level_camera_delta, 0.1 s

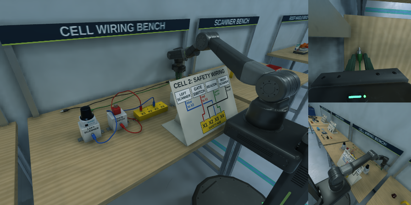R 218 536 1333, 10 99 10, 69 0 -72, 24. Base. Camera 553, 1 51 86, 100 -2 0

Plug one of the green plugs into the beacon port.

R500503500500500500500
